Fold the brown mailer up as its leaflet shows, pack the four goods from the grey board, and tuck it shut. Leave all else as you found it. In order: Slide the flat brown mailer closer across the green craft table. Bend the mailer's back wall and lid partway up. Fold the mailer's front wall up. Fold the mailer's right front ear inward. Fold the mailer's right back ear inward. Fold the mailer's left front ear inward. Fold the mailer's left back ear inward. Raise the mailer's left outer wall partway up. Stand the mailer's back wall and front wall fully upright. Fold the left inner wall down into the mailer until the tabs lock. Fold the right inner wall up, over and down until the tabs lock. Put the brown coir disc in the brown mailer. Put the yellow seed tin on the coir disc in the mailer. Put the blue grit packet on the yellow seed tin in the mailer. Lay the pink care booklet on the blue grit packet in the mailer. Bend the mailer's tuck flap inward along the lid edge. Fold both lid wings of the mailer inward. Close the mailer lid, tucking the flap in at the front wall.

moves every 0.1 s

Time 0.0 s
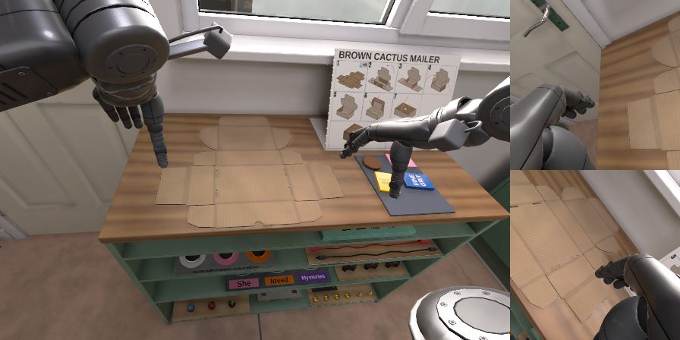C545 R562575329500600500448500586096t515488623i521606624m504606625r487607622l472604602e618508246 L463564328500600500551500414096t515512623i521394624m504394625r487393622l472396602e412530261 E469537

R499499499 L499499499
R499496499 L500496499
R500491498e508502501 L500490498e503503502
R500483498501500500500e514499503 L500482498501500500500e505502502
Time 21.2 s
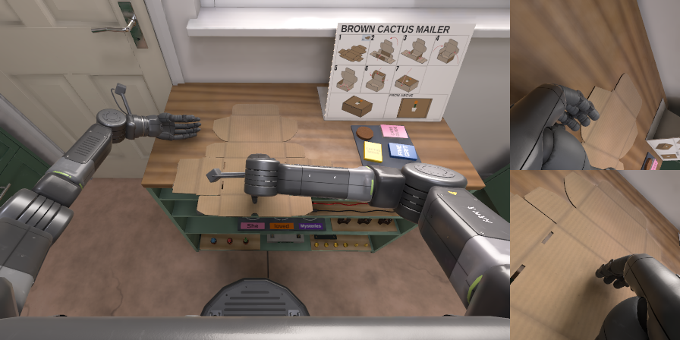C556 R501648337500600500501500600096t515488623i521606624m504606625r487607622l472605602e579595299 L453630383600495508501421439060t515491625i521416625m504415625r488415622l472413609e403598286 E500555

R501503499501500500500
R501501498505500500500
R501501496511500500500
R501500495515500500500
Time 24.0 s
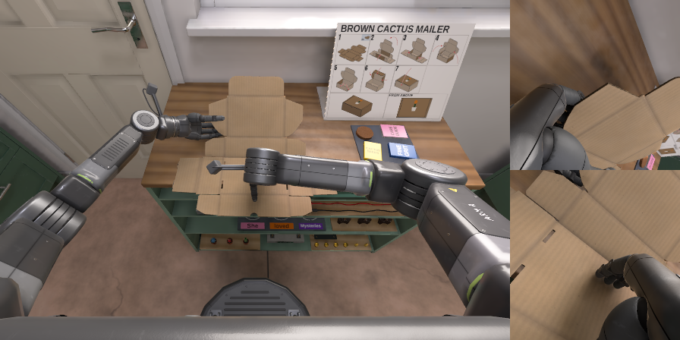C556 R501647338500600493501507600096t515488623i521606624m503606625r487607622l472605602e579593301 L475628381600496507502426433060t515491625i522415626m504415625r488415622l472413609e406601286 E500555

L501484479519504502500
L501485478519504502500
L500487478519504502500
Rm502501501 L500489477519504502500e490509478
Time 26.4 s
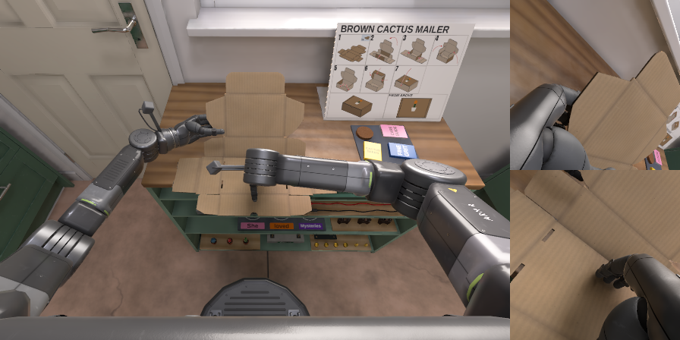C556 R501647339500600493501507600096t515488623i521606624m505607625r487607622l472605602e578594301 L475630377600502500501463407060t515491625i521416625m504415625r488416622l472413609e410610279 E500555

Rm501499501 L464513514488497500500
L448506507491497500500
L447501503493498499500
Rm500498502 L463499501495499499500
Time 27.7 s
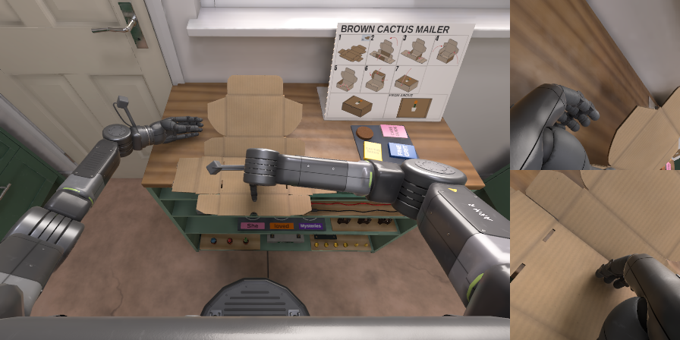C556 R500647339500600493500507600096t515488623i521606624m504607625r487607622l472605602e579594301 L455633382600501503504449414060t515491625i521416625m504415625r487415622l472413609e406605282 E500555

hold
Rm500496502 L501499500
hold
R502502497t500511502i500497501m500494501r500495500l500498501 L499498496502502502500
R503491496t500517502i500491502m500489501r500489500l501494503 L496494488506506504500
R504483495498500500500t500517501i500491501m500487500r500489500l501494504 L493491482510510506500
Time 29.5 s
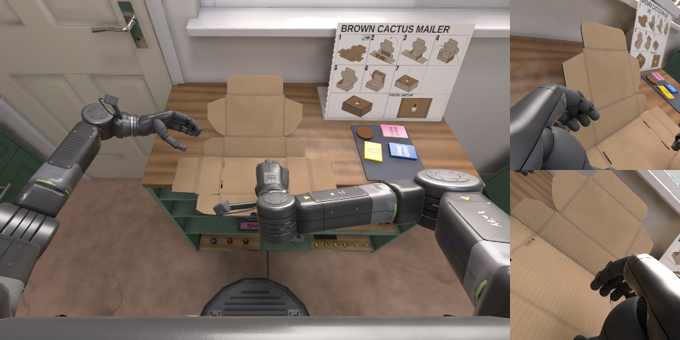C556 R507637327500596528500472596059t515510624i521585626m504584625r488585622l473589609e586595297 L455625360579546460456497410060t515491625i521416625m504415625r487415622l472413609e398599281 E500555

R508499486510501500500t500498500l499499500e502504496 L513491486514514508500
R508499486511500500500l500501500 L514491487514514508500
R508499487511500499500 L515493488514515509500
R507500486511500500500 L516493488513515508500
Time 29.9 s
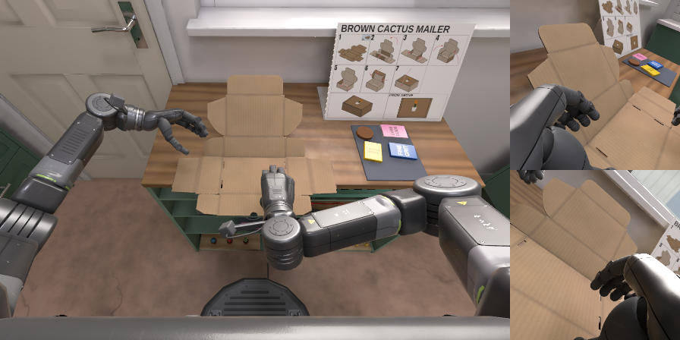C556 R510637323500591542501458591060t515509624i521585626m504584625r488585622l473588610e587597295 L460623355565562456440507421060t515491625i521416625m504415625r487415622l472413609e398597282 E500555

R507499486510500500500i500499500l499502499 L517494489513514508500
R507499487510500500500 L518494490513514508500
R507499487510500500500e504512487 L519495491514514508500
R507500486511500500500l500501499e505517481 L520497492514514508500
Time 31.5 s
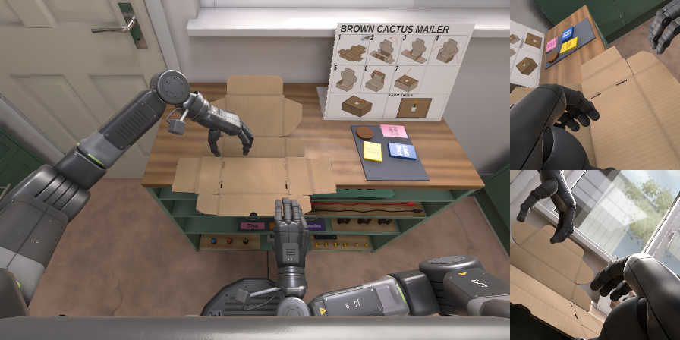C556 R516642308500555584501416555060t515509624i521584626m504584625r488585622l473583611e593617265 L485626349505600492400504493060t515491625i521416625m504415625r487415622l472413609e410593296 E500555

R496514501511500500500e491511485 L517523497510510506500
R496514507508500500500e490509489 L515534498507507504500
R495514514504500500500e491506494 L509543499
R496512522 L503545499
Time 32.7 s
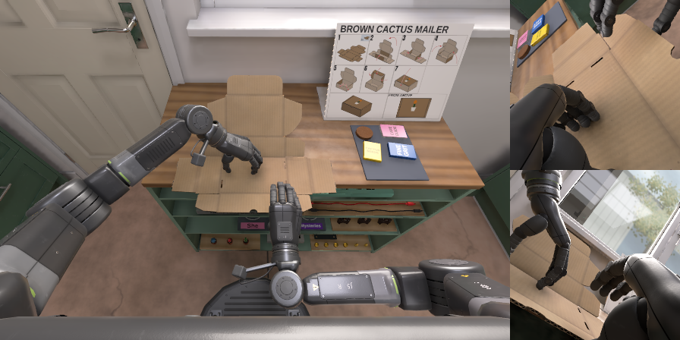C556 R514641321501561579501421561063t515506624i521584626m504584625r488585622l473583611e591618264 L491648349500600501400500501059t515491624i521417625m504417625r487415622l472413609e417600294 E500555

R500477517478500500500e507489516 Lt500490499m500501500
R500479520478500500500t500505500e504490517 Lt500493500i500502500
R500482523478500501500t500506500e501490520 Lt500496500i500501500m500499500
R500485525478500501500t500507500e498489523 Lt500498500
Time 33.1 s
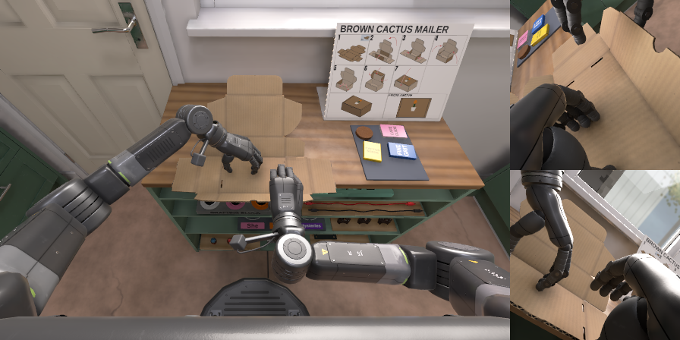C556 R514635327500581558501442581065t515504624i521584626m504584625r488585622l473583611e593614271 L491648349500600501400500501056t515488624i521418625m504418625r487415622l472413609e417600294 E500555

R500489527478500500500t499508500e496488524 Lt500499500i500500501
R500493530478500500500t500510500e494487525
R500497531478500500500e493486525 Lt500500501i500499501
R500501532478500500500t500511500 Li500499500
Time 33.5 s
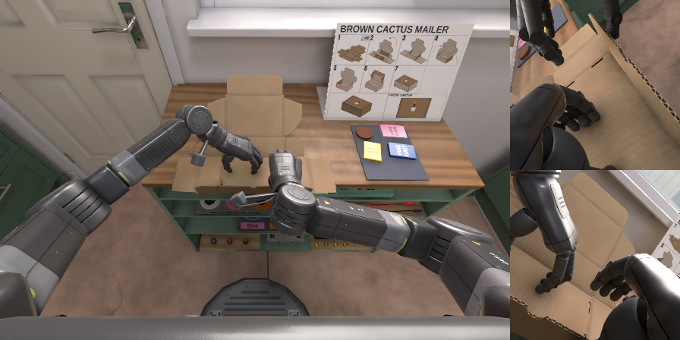C556 R514634336500595532501468595063t515506624i521584626m504584625r488585622l473583611e591610280 L491648349501600501400501501056t515489624i521418625m504417625r487415622l472413609e417600294 E500555

R501506532477500500500t500511500
R501511532478500500500t500511500 Lt500501500m500499500
R501516531480501500500
R501516526484501500500
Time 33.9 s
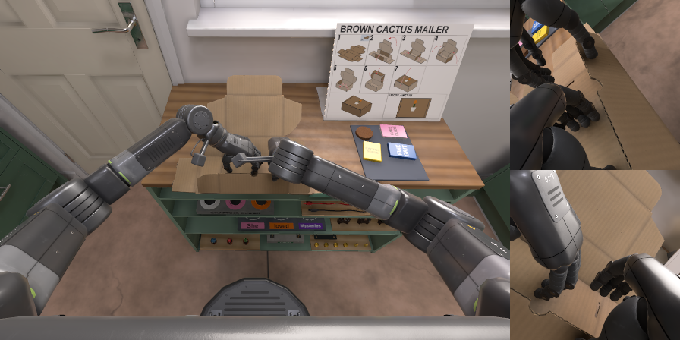C556 R514638346500600505501495600060t514509624i521584626m504584625r488585622l473583611e587606288 L491648349500600501400500501056t515489624i521418625m504417625r487415622l472413609e417600294 E500555

Rt501509500
R502502502500500500500
R503496488509500500500t501508499
R507493479515501500500l499504499e518506484
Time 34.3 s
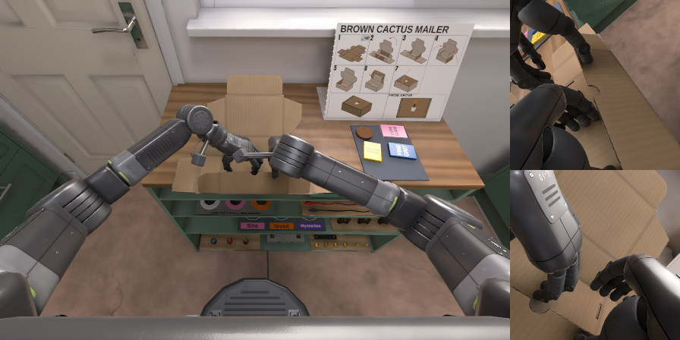C556 R515638345500600507500493600055t515514624i521584626m504584625r488585622l473583611e586605288 L491648349500600501400500501056t515489624i521418625m504417625r487415622l472413609e417600294 E500555

R511494473518501499500t501504499e523507478
R516498473519501499500e526506474
R520502473519500500500t499499500
R525506475519500500500t499498501
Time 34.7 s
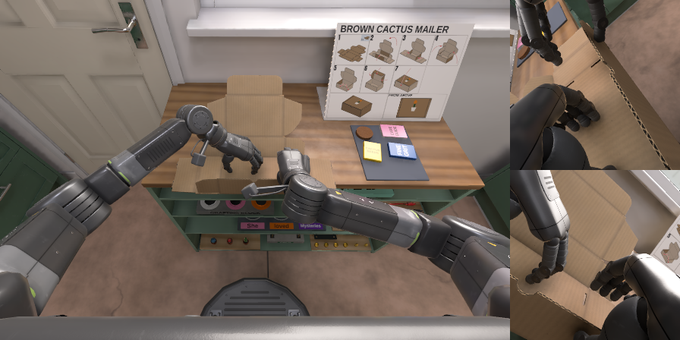C556 R521636336500595532501468595054t516515624i521584626m504584625r488585622l473585610e596607279 L491648349500600501400500501056t515489624i521418625m504417625r487415622l472413609e417600294 E500555

R529509478518500500500t499497501
R534512481518501499500t499497501
R539513484518501500500t499497500l500502499e535490463
R534512487515500500500
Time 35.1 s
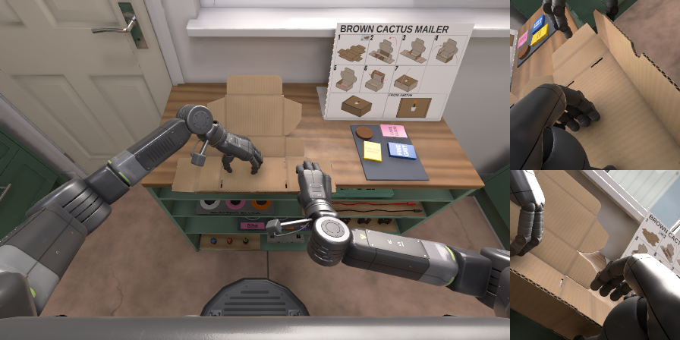C556 R534639330500584553502447584058t515511625i521584626m504584625r488585622l473585610e608606265 L491648349500600501400500501057t515489624i521418625m504417625r487415622l472413609e417600294 E500555

R521507493509499500500t500498500
Rt500499500l499502499
hold
Rl499504499
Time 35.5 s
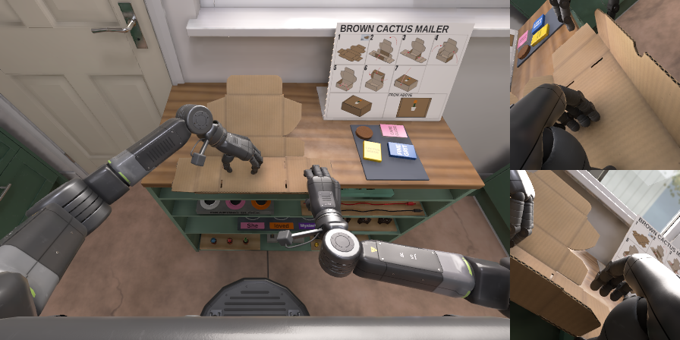C556 R537640328500582558501442582059t515510625i521584626m504584625r488585622l473583611e613604260 L491648349500600501400500501057t515489624i521418625m504416625r487415622l472413609e416600294 E500555

hold
hold
R499501502
R498501503
hold
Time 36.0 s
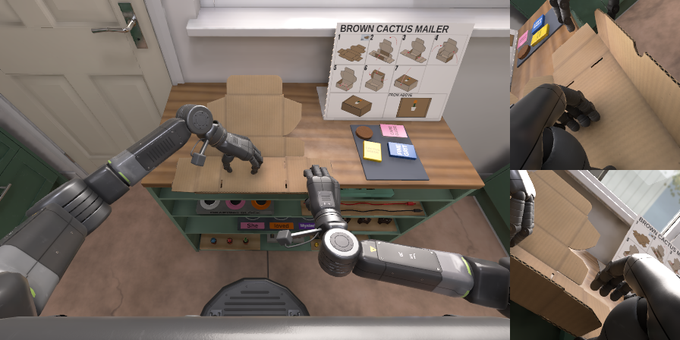C556 R537641329500582558501442582059t515510625i521584626m504584625r488585622l473586610e613604260 L491648349500600501400500501057t515489624i521418625m504416625r487415622l472413609e416600294 E500555

hold
hold
R499495518494500500500
R498490534488500500500
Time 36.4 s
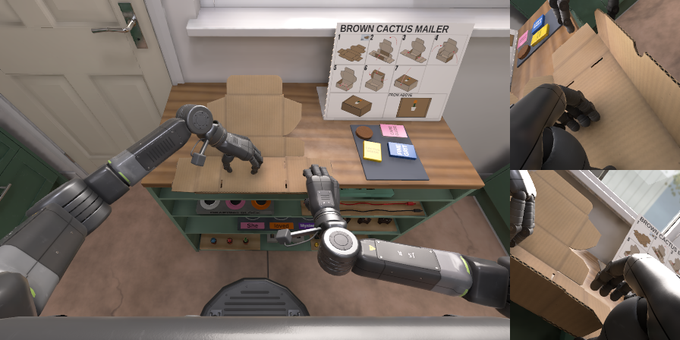C556 R537641330500583556501444583060t515510625i521584626m504584625r488585622l473586610e612604261 L491648349500600501400500501057t515489624i521418625m504416625r487415622l472413609e416600294 E500555

R493489545484500500500e489490537
R486495543483500500500e482492540
R476498537481500500500
R468500529480500500500
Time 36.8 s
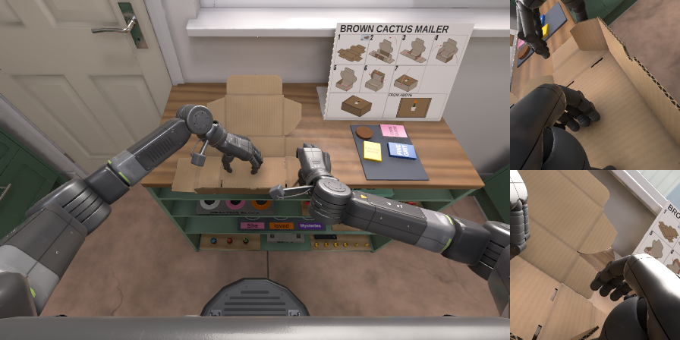C556 R532639345500593536501464593061t514508625i521584626m504584625r488585622l473586610e606601276 L491648349500600501400500501057t515489624i521418625m504416625r487415622l472413609e416600294 E500555

R461503515479500500500t501502500
R459506503480500500500t501502500
R462511489480500500500e464505522
R470514482482500500500t502501500e472505514
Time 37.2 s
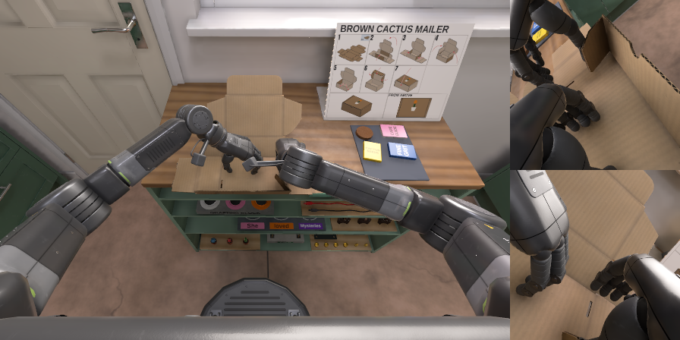C556 R518641347500599510501490599059t514510624i521584626m504584625r488585622l473586610e591603288 L491648349500600501400500501057t515489624i521418625m504416625r487415622l472413609e417600294 E500555

R482511485488500500500
R493502493
R500480500497500501500
R504460504495501502500
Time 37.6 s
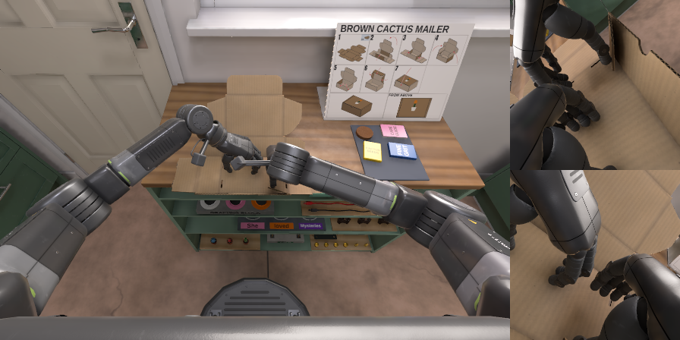C556 R513642342500600499501501600058t516511624i521584626m504584625r488585622l473586610e587603290 L491648349500600501400500501057t515489624i521418625m504416625r487415622l472413609e417600294 E500555

R511449508490502504500t500499500
R519452512485502506500
R532465518482502508500l500502499e519477508
R544480523481503508500t499499500e524479502
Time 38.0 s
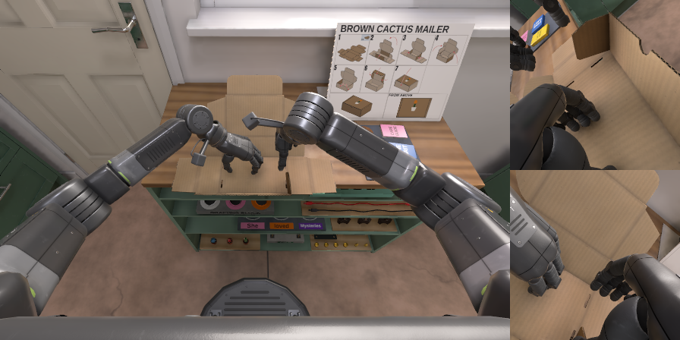C556 R520624345492598482502518598059t516510624i521584626m504584625r488585622l473586610e590595295 L491648349500600501400500501057t515489624i521418625m504416625r487415622l472413609e417600294 E500555

R551493526482503508500
R550500527482503508500l499502499
R546511530482502508500l499503499
R541521533482502508500l499502499
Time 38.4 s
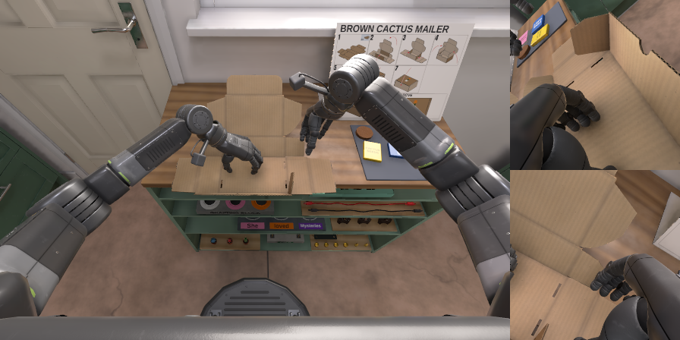C556 R538623355481590460503541591060t515509624i521584626m504584625r488585622l473584611e597590295 L491648349500600501400500501057t515489624i521418625m504416625r487415622l472413609e416600294 E500555

R535531533484502507500l499504499
R529535531487503506500
R517539523492502503500
R504537513
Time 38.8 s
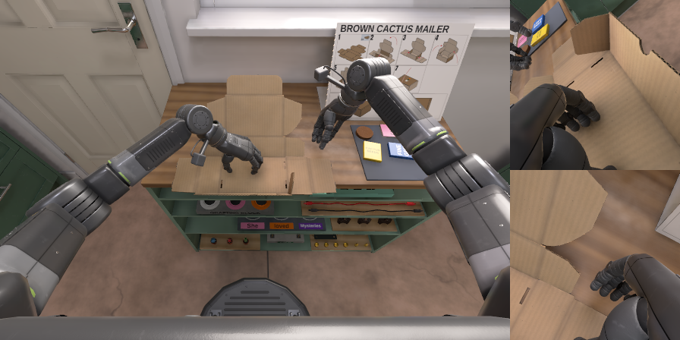C556 R549635365472578445500558582060t515509624i521584626m504584625r488585622l473586610e591588299 L491648349500600501400500501057t515489624i521418625m504416625r487415622l472413609e416600294 E500555

R490525505
R482512502
R477502501
R477499498501500500500
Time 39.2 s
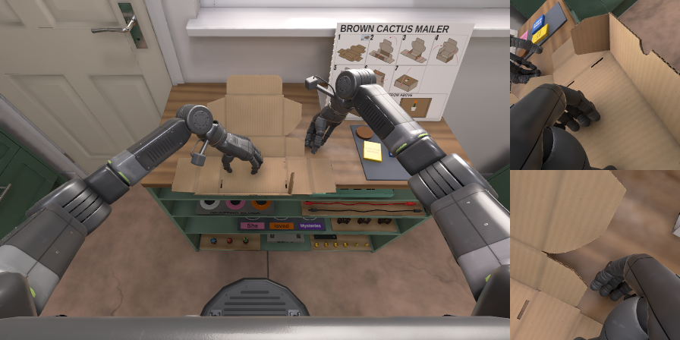C556 R544642367473579444501558582060t515509624i521584626m504584625r488585622l473586610e586590300 L491648349500600501400500501057t515489624i521418625m504416625r487415622l472413609e416600294 E500555

R484490488505501501500
R491480476508501502500
R492477468511502503500
R485479466513502503500e531510472
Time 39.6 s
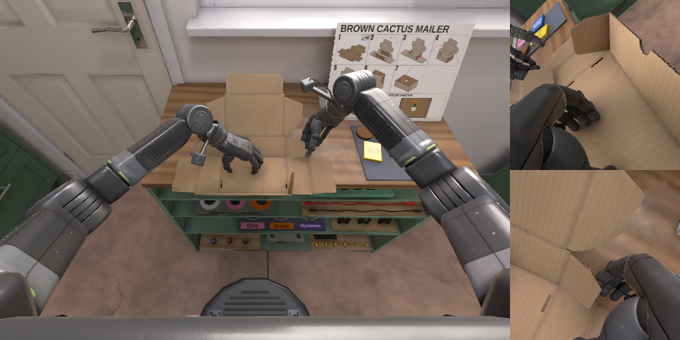C556 R539636360470583453501550587060t515509624i521586626m504584625r488585622l473586610e593594294 L491648349500600501400500501057t516489624i521418625m504416625r487415622l472413609e417600294 E500555

R474485472514501503500
R468489479514501503500
R474494489509500502500
hold
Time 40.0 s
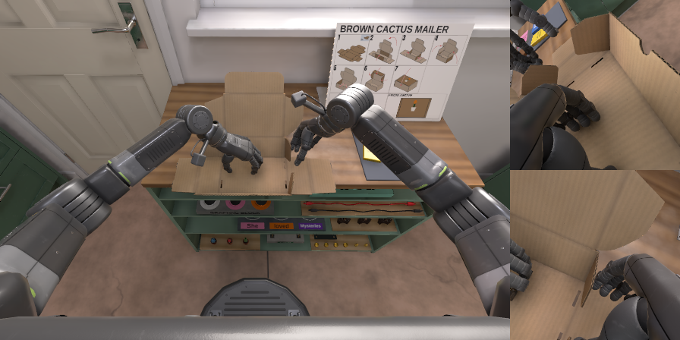C556 R529632352467589468501534594060t515509624i520585626m504584625r488585622l473586610e598598287 L491648349500600501400500501057t515489624i521418625m504416625r487415622l472413609e417600294 E500555

Ri501498500
Ri501498499
R499500500
R498500500l500502499
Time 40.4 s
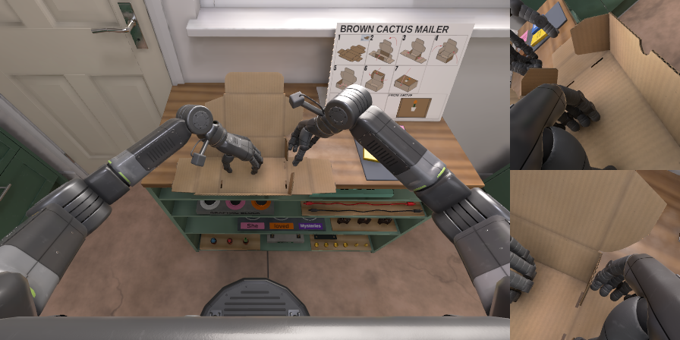C556 R529632352467589468501534594060t515509624i521584625m504584625r488585622l473586610e597598287 L491648349500600501400500501057t515489624i521418625m504416625r487415622l472413609e417600294 E500555

R488501502504498495500
R477503504508496489500
R469505507512495484500i501500501l499502499
R470509510512496483500l499503499
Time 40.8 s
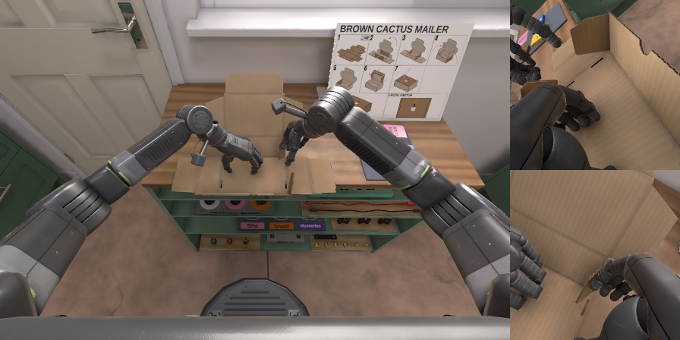C556 R522633353479595475501525597059t515509624i521583625m504584625r488585622l473584611e592598291 L491648349500600501400500501057t515489624i521418625m504416625r487415622l472413609e416600294 E500555

R473515514512497483500l499502499
R477519515511497484500i500501500l499504499
R486514511508498489500
R494504506504499495500 L497509498
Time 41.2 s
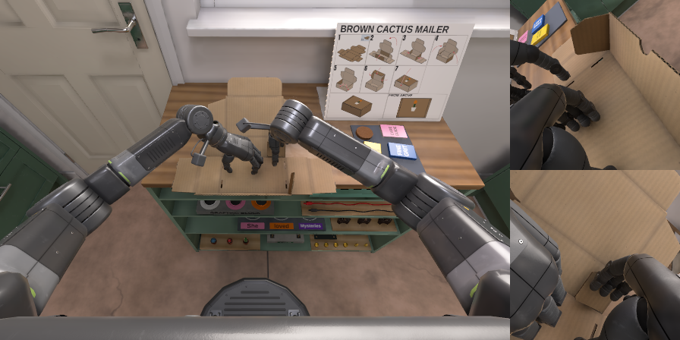C556 R515639358499599489500511599059t515509624i521583625m504584625r488585622l473585610e581599296 L491648349500600501400500501057t515489624i521418625m504416625r487415622l472413609e417600294 E500555

R500484500501499499500i500502500 L497491498
R501465497500497500500 L497470498
R501463495500491501500l500502499 L498456498502495498500t500502500i500499500e484486503
R501474495501485501500 L498457496504489496500
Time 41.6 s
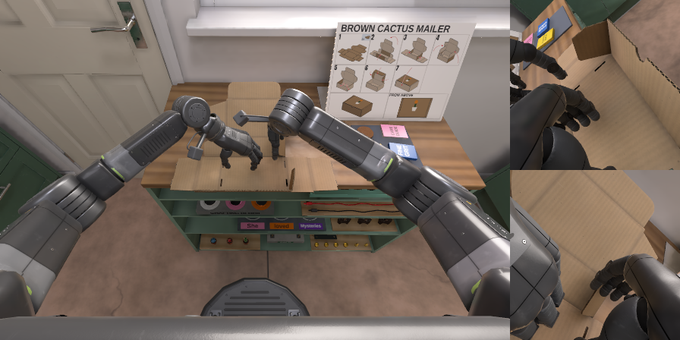C556 R514630357500599490496510599060t515509624i521585625m504584625r488585622l473586610e582596297 L490640348500600501400500500058t515490624i521417625m504416625r487415622l472413609e414597294 E500555

R501487494501480501500i499500500 L495469493505484495500
R499489495501479501500l499502499e516490500 L494474491505482494500
R499490495501479501500l499503499 L491479489506481494500
R499491494501479501500l499502499 L488482485506481494500
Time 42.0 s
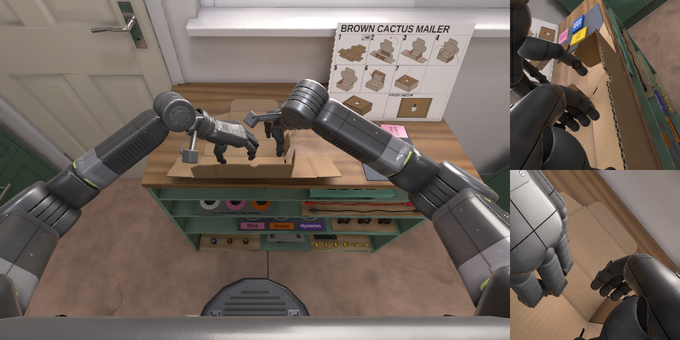C556 R514626356502600491470509595060t515509624i521585625m504584625r488585622l473584611e588592298 L488629345506599509403508477060t515491624i521416625m504416625r487415622l472413609e404597288 E500555

R498492493501479501500l499504499 L486486483506481494500
R498494491501479502500 L485489481506481494500
R496497490501479502500 L485493480506481494500
R497501490501479501500 L484495479506482494500
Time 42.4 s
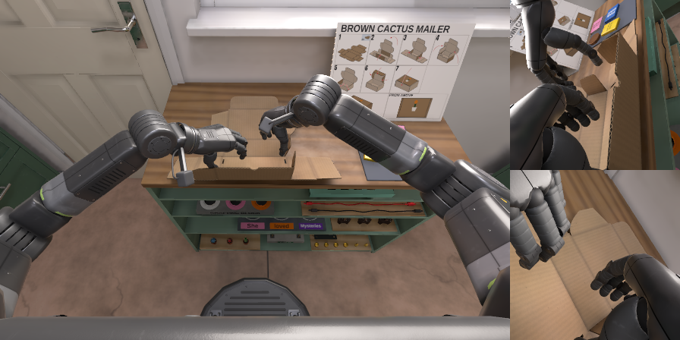C556 R514623353502600494444507583060t515509624i521585625m504584625r488585622l473586610e592591297 L482625339511598519413518455060t515491624i521416625m504416625r487415622l472413609e394599276 E500555

R497503491501479501500l500502499 L484496479505482494500
R497505492501479501500 L484497479505482494500
R498507494501479502500 L485497479506481494500
R498508494501479501500l499502499 L484497479506481494500
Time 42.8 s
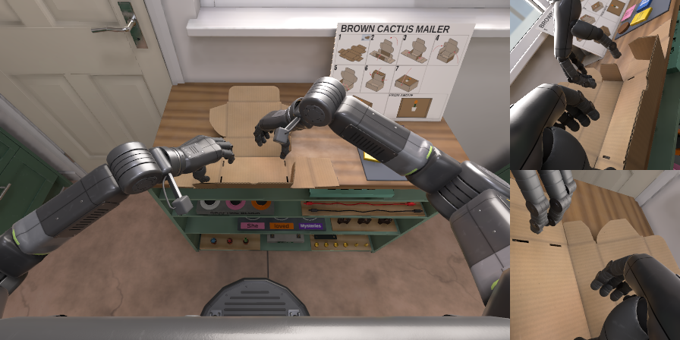C556 R512625351502600496423505564060t515509624i521585625m504584625r488585622l473584610e594590296 L476624332513595529428529437060t515491624i521416625m504416625r487415622l472413609e389603262 E500555

R499509495501479501500l499503499 L484496479506481494500
R499508496501479501500l499502499 L484497480506481495500
R500509497501479502500l499504499 L484499480506481495500
R500509497501479502500 L484501481506481494500
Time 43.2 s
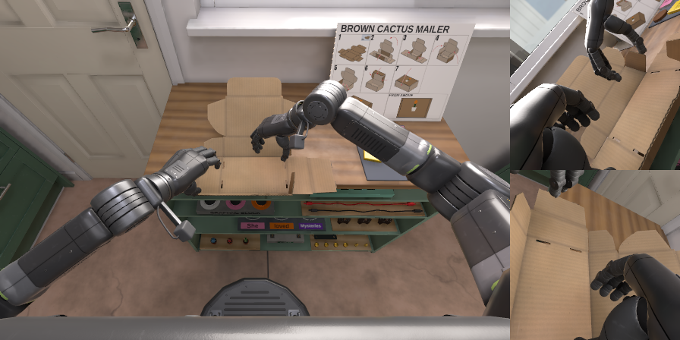C556 R512629349502600498409503541060t515509624i521585625m504584625r488585622l473583611e594590296 L470622325512591540448540424060t515491624i521416625m504416625r487415622l472413609e389608245 E500555

R500510498501479501500 L484506483506481494500
R500510498501479501500 L485511487506481494500
R500509499501479501500l500502499 L489517494506481495500
R500511499501480501500 L493521500506481495500
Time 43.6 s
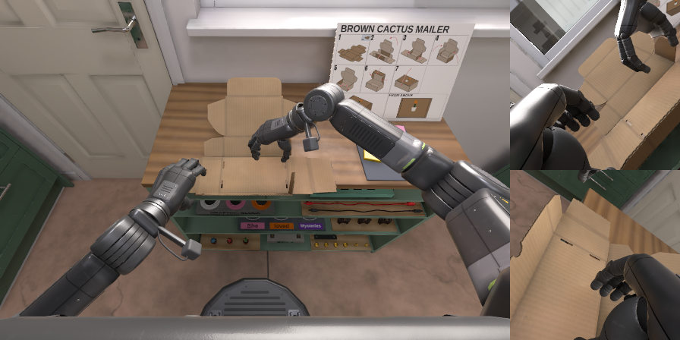C556 R512633349501600499401501514060t515509624i521585625m504584625r488585622l473586610e592591297 L464626320508587549472549417060t515491624i521416625m504416625r487415622l472413609e396615226 E500555

R500522499501486501500 L497524505506481495500
R501536499500493500500 L498524509506482495500e552521469
R501539499l499502499 L499526518505485496500e545518487
R500531500l499503499 L499527527503490498500e534515504
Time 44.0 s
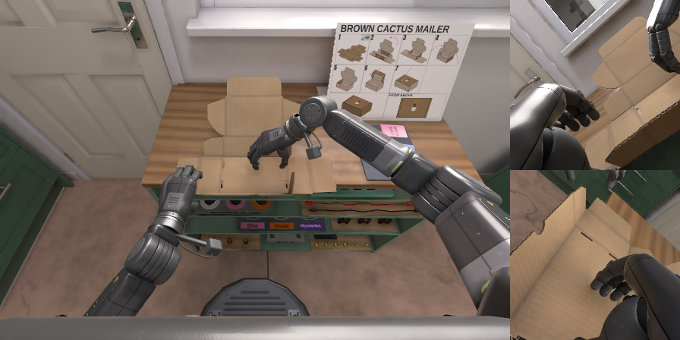C556 R511644349500600499400500501060t515509624i521585625m504584625r488585622l473584611e588595296 L463635324502583556495556418060t515491624i521416625m504416625r487415622l472413609e414623214 E500555

R500521501 L500520524502495499500e520510510
R500516500 Le508505506
R501512500 L500501502
hold
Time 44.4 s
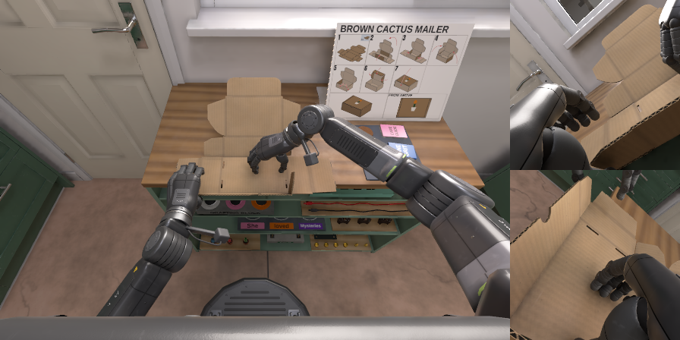C556 R511648349500600500400500501060t515508624i521584625m504583625r488585622l473583611e587596296 L463640330500581558499558419060t515491624i521416625m504416625r487415622l472413609e419625217 E500555

Ri500501500m499502501
hold
Rt500502500m499503501
hold
Rm499504501
Rt500503500 L499500503
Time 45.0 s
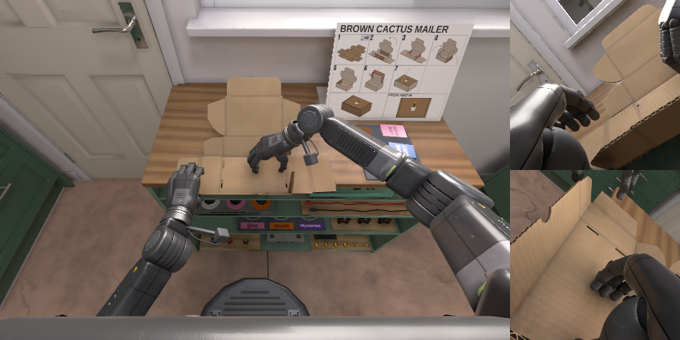C556 R511648350500600500400500501060t515508624i521584625m504583625r488585622l473583611e587596297 L462640330500582558499558418060t515491624i521416625m504416625r487415622l472413609e419625217 E500555

Rm499505501
Ri500502501
Rt499503501
Ri500502501
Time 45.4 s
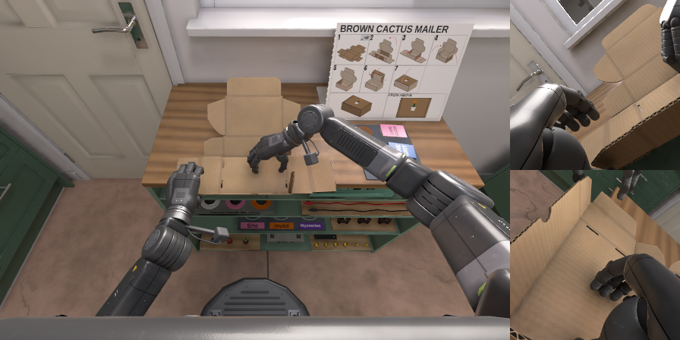C556 R511648350499600500400499501061t516508624i521584626m504584625r488585622l473583611e587596296 L462640331500582558499558418060t515491624i521416625m504416625r487415622l472413609e419625218 E500555

Rt499503501m499504501
Rt499503500i500502500 L500498509497500500500
L500491524491500500500
Rt499504500i500500499m500500501 L504488538486500500500
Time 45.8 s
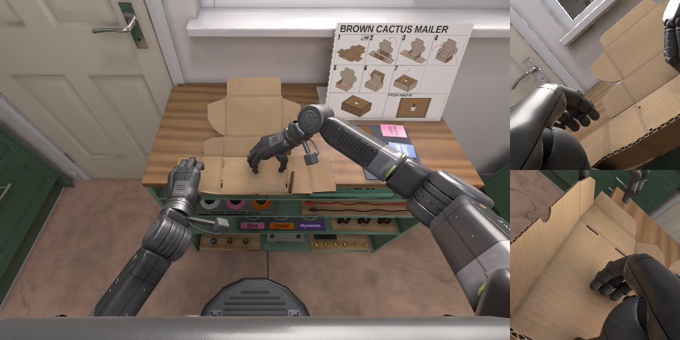C556 R511648350499600500400499501061t515509625i521584626m503585625r488585622l473584611e587596297 L462638336500585552500552415061t515492624i521416625m504416625r487415622l472413609e418626223 E500555

Rt500508500i500496500m500497500 L510489544483500500500
Rt500512500i500494500m500496500 L520495539481500500500
Rt500511499i500496500m500497500 L530498531480500500500t500497500
Rt500509499i499497500m500498500 L538501519479500500500e533497558
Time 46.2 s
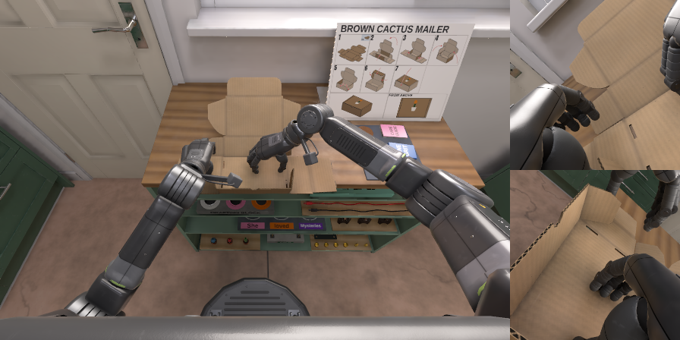C556 R511648350500600500400500501057t516511624i522582625m504583625r488585622l473584611e587596296 L471637348500596529500529404061t514492624i521416625m504416625r487415622l472413609e425628249 E500555

Rt500506500i499499500m500499500 L541505507480500500500e525492551
Rt500503500 L539510495481500500500t501497501e514489542
Rt499501500i499500500m500500501 L533517485481499500500e506490531
L523517483485499500500e501492520
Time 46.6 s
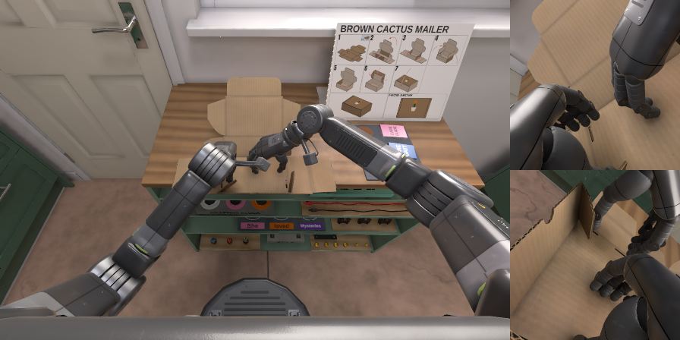C556 R511648349500600500400500501056t516512624i521583625m504583625r488585622l473584611e587596296 L485642344500600504500504400057t514488625i521416625m504416625r487415622l472413609e431625266 E500555

Rt499500500 L511511489t502500500e499496510
Ri500501500m500501500 L503494497496500499500t502502500e499496509
L498472502496500499500e495488522
Rt500499500 L494453506493500498500t501503500e497481534
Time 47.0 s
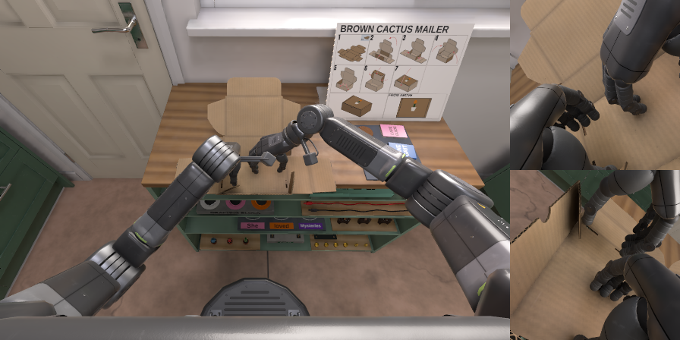C556 R511648349500600500400500501056t516512624i521583625m504584625r488585622l473584611e587596296 L486637342500600497500497400058t516489625i521416625m504416625r487415622l472413609e431622271 E500555

L486449510488499497500e499477540
L476458515483499496500t499502500e492473539
Rt499499501 L463472522481498495500e483471533
L452486527481498495500
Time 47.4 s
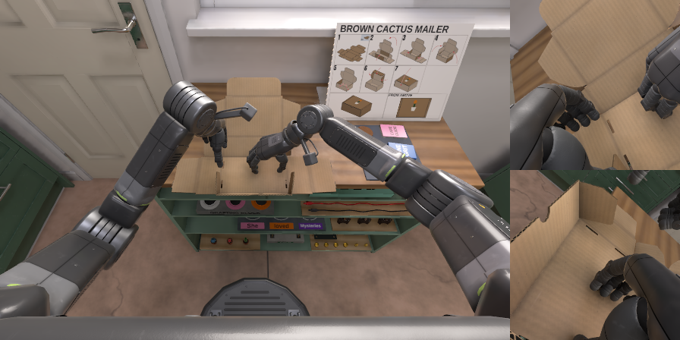C556 R511648349500600500400500501057t516512624i522583625m504584625r488585622l473584611e587596296 L476623347506597477501477403060t515491625i521416625m504416625r487415622l472413609e427612286 E500555

L448496530482498495500
L451505531482499495500
L457517534482499495500
L463528534483499496500
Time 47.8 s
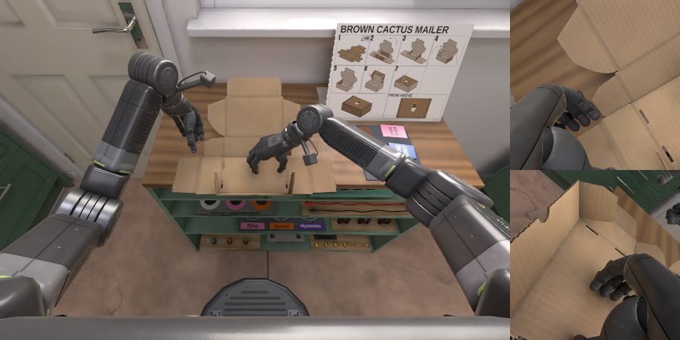C556 R511648349500600500400500501056t516512624i522583625m504583625r488585622l473584611e587596296 L458626358513588454500454411060t515491625i521416625m504416625r487415622l472413609e422604293 E500555

L467535534485498497500
L476538529489498498500
L489539519495499499500
R504512498500500500500 L503533510499500500500
